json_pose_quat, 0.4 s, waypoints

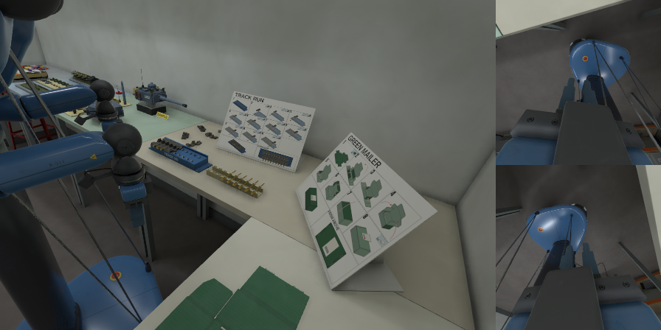R 183 -219 88, 0 0 -100, 0 -100 0, 18. L 185 220 89, 0 0 -100, 0 -100 0, 17. Base. Camera 134 -759 547, 51 71 -49, 84 -54 9
{"right": {"position": [0.183, -0.219, 0.088], "rotation": [0.001, 1.000, -0.001, 0.001], "gripper": 0.018}, "left": {"position": [0.185, 0.220, 0.089], "rotation": [0.000, 1.000, 0.000, 0.000], "gripper": 0.017}, "base": [0.000, 0.000, 0.000]}

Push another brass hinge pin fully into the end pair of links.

{"right": {"rotation": [0.001, 1.000, -0.001, 0.000]}, "base": [-0.025, 0.017, -0.108]}
